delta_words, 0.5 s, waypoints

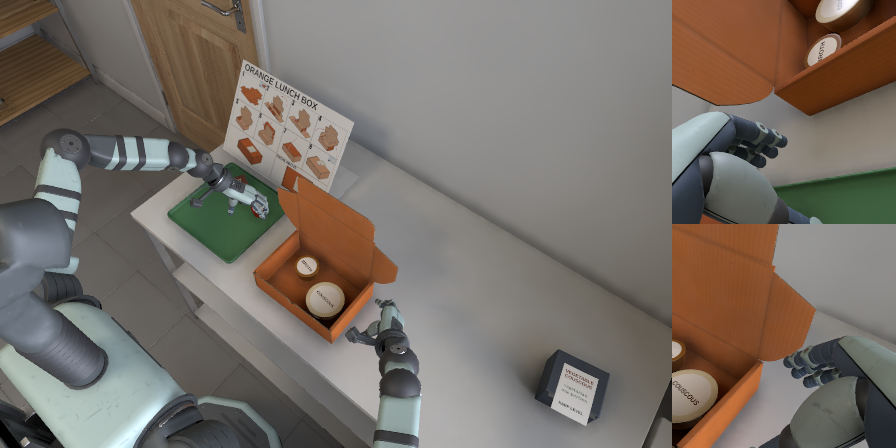R 69 968 422, -48 81 32, 55 0 83, 81, tips 12 -10 103, 18 89 104, 4 90 105, -11 90 102. L -242 1061 775, -1 100 -1, -100 -1 9, 78, tips 13 6 105, 18 -85 106, 3 -85 105, -11 -85 102. Base. Camera 1166, 0 82 57, 100 0 0

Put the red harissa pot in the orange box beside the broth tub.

R right 1t500501500i500500500m499500500r500500500 L right 17 down 8 away 76 ccw 14 close 1t500501500i500500500m500500500r500499500 B500500500
